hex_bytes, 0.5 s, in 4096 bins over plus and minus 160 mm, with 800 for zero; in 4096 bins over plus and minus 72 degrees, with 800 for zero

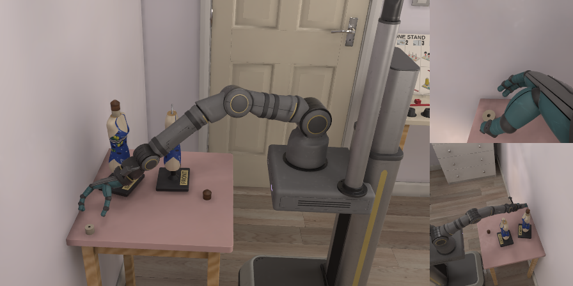R -329 820 1029, -24 71 -67, -94 1 35, 58, tips 13 3 104, 20 75 105, 5 74 105. Base. Camera 1627, 1 50 87, 100 -3 0

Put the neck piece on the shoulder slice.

7F68097FD800800800465800800800800800800800800800800800800
